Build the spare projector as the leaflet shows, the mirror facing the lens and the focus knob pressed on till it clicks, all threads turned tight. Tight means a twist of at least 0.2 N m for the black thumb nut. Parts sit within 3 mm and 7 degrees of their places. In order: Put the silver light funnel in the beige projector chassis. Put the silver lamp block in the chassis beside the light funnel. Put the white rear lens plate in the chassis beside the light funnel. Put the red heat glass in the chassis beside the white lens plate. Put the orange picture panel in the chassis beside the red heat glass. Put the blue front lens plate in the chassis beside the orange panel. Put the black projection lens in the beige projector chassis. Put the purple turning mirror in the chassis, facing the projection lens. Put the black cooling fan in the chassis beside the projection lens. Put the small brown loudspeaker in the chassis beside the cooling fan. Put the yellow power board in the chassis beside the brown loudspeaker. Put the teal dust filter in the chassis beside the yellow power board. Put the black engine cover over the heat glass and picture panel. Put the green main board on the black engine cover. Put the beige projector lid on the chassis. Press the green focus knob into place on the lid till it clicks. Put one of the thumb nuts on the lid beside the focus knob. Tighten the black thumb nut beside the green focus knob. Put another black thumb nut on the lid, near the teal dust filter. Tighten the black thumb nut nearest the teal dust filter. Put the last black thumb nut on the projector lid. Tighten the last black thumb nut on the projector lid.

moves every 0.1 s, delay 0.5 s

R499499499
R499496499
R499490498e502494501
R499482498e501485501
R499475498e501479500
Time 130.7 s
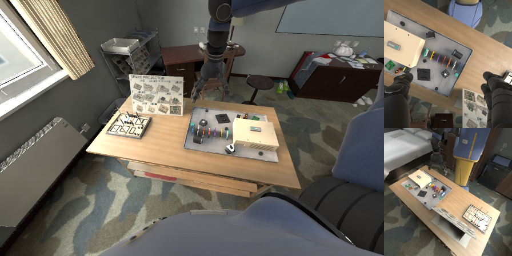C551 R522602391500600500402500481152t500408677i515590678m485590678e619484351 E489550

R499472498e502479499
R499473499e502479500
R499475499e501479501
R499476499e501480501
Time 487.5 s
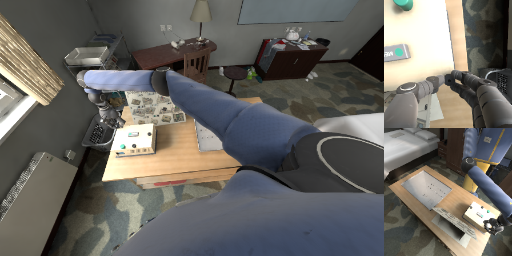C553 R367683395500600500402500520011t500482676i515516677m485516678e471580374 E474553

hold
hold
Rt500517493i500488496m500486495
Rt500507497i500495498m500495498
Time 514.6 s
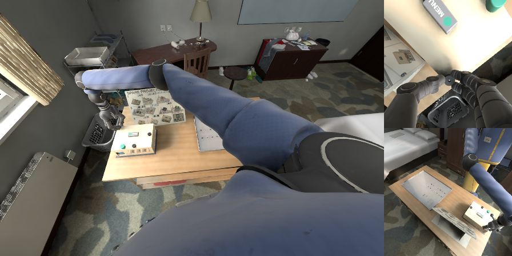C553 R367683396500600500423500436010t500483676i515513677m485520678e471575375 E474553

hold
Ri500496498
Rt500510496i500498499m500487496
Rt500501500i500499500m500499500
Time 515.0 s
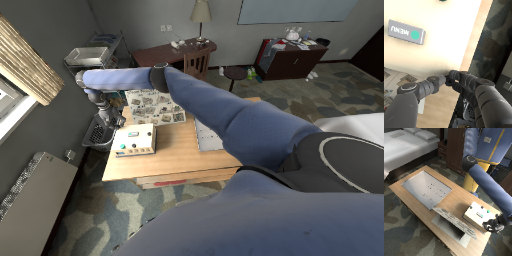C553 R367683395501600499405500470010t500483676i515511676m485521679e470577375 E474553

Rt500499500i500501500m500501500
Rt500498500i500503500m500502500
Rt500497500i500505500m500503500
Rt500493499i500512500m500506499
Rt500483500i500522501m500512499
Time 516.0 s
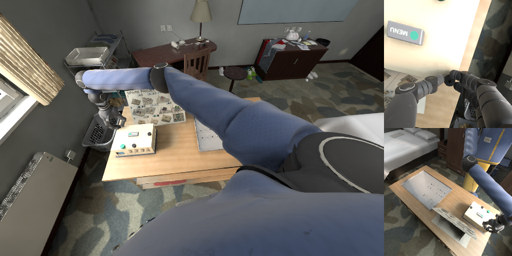C553 R367683396501600500404501471018t500479676i515514676m485525679e470576375 E474553

R502478499e499474504
R505464500e501457508
R515455500e513444514
R532454502e528438522
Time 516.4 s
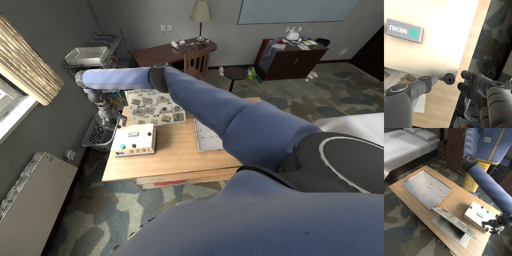C553 R367683396501600500404501471048t500466676i515539677m485533678e470576374 E474553

R546462504e539438524
R551473505e539442519
R546480504e536459515
R537487502e532482513
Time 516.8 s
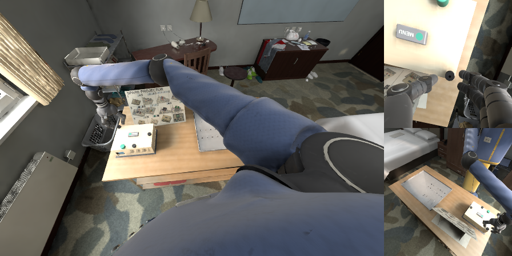C553 R368675396500600501404501471045t500466677i515533678m485533678e472566377 E474553

R526491501e525493510
R517494501
R510496500
hold
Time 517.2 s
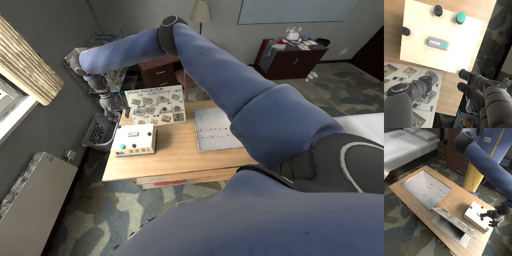C553 R386659397500600502404500471045t500466677i515533678m485533678e490536388 E474553

hold
hold
hold
hold
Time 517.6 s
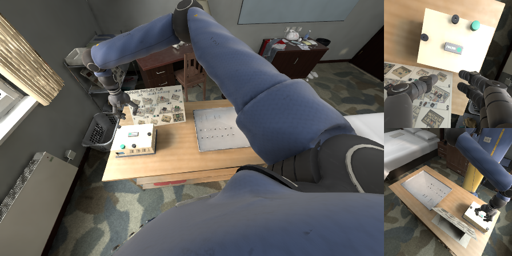C553 R396656398500600501404500471045t500466677i515533678m485533678e498533391 E474553

hold
hold
hold
hold
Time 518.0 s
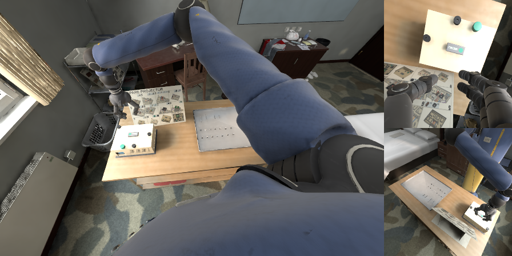C553 R397656398500600500404500471045t500466677i515533678m485533678e499533391 E474553

hold
hold
hold
hold
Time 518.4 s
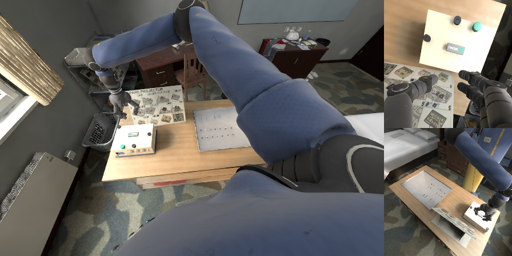C553 R397656398500600500404500471045t500466677i515533678m485533678e499533391 E474553

hold
hold
hold
hold
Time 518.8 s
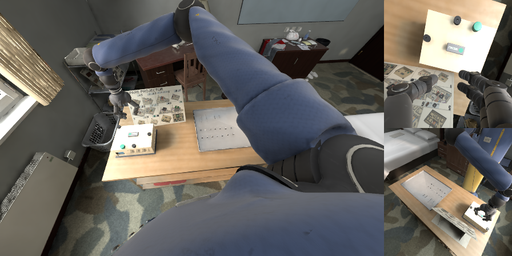C553 R397656398500600500404500471045t500466677i515533678m485533678e499533391 E474553

done
